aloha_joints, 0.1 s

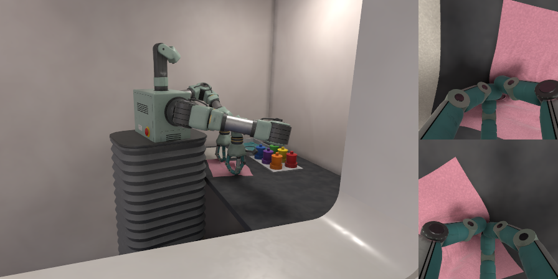R joints 78 45 -93 137 -140 108 51, 332 -177 897, 0 -1 -100, -99 -13 0, 2, tips 0 -11 144, -2 2 144, -12 6 142. L joints 99 14 -117 114 -113 76 19, 396 26 896, 0 1 -100, 52 -86 -1, 9, tips 0 16 143, -6 7 140, -11 -5 143. Torso joints 389. Base. Camera -479 -1257 1396, 50 83 -24, 86 -52 1
[1.729, 0.237, -2.039, 1.991, -1.978, 1.326, 0.325, 0.06, 0.000, 0.016, 0.143, -0.006, 0.007, 0.140, -0.011, -0.005, 0.143, 1.354, 0.782, -1.630, 2.399, -2.439, 1.887, 0.891, 0.02, 0.000, -0.011, 0.144, -0.002, 0.002, 0.144, -0.012, 0.006, 0.142, 0.389, 0.000, 0.000, 0.000]

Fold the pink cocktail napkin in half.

[1.752, 0.244, -2.026, 2.000, -1.956, 1.339, 0.312, 0.04, 0.000, 0.009, 0.140, -0.018, 0.011, 0.132, 0.003, 0.002, 0.135, 1.378, 0.783, -1.611, 2.409, -2.408, 1.904, 0.887, 0.00, 0.000, 0.000, 0.138, -0.017, -0.009, 0.131, -0.002, 0.001, 0.137, 0.389, 0.000, 0.000, -0.001]
